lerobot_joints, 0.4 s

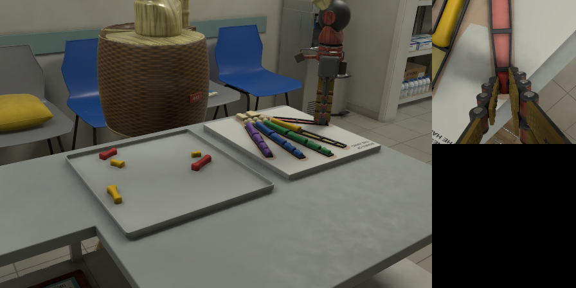R joints -5 31 33 81 0 34 -21, 639 55 861, 1 0 -100, -43 90 0, 14. Torso joints 278. Base. Camera 1137 -1062 1289, -57 72 -40, 78 63 2
{"j1.pos": -5.0, "j2.pos": 31.3, "j3.pos": 33.2, "j4.pos": 81.1, "j5.pos": 0.3, "j6.pos": 33.7, "j7.pos": -20.9, "grip.pos": 10, "t1.pos": 278.2, "forward.pos": 0.0, "left.pos": 0.0, "turn_left.pos": 0.0}

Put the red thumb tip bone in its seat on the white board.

{"j1.pos": -5.0, "j2.pos": 31.3, "j3.pos": 33.2, "j4.pos": 81.1, "j5.pos": 0.3, "j6.pos": 33.7, "j7.pos": -20.9, "grip.pos": 22, "t1.pos": 278.2, "forward.pos": 0.1, "left.pos": -0.1, "turn_left.pos": 0.0}
